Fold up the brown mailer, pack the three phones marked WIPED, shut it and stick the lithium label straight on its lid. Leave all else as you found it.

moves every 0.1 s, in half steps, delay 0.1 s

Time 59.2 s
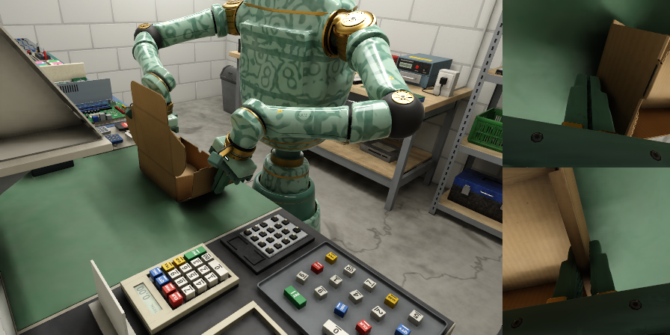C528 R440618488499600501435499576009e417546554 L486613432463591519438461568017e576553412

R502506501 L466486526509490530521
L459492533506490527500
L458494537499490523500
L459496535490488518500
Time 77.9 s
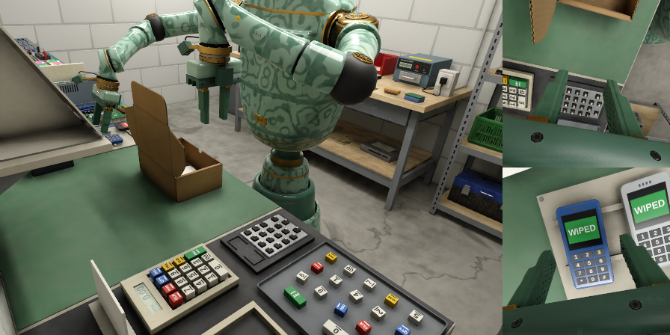C528 R382610514476595481438500578070e415541592 L484570433500600500576500565040e549537411

hold
hold
hold
R503528499
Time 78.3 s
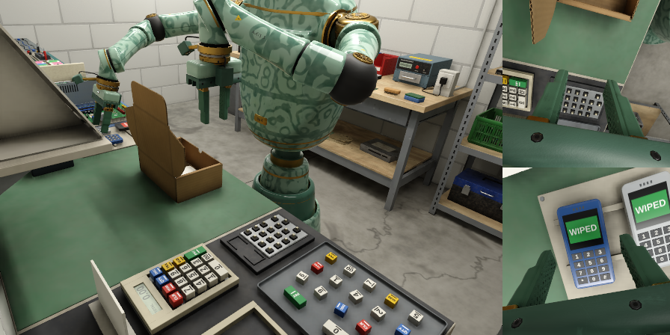C528 R382610513476595481438500578070e415541592 L484570433500600500576500565040e549537411

R505556497500502500500
R503558499
R503542499
R502526501
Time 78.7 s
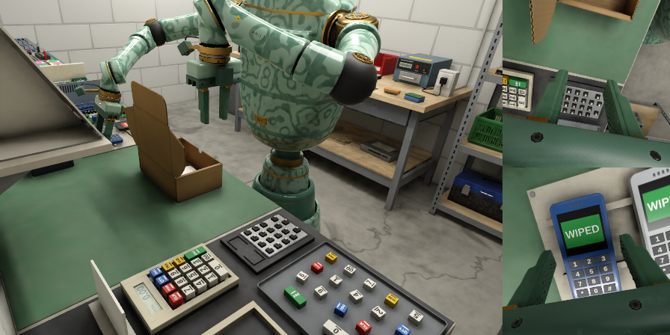C528 R383619513476595481439500579070e415545590 L484570433500600500576500565040e549537411

R502512501e499500496
R500504500
R500500500
hold
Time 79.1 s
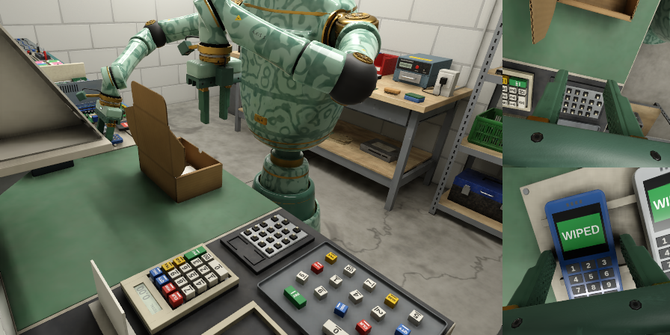C528 R383623513476595481439500579070e415546589 L484569433500600500576500565040e549537411

R502498501500500500480
hold
R500498500
hold
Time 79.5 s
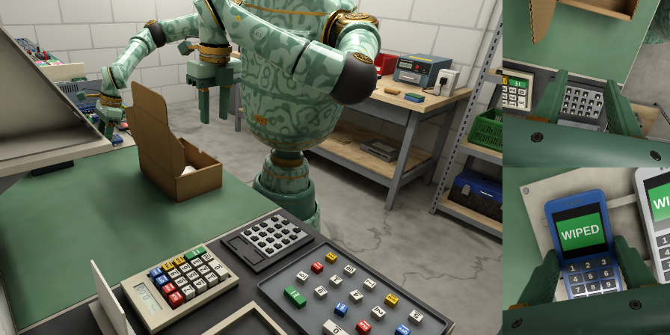C528 R383623513476595481439500579058e415546589 L484570433500600500576500565040e549537411

R502490501
R506454500
R516418501500500500490
R549420506
R582442507
